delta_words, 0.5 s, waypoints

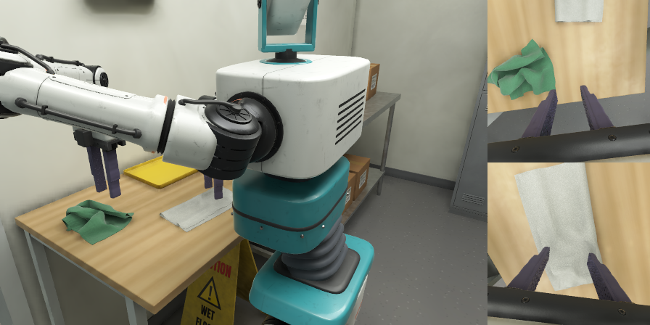R -98 489 962, 0 100 0, -45 0 89, 71. L -330 378 749, 0 100 0, 82 0 -57, 44. Base. Camera 536, 0 38 92, 100 1 0

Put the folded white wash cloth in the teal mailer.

R left 13 up 8 near 13 cw 34 L right 0 B500500500
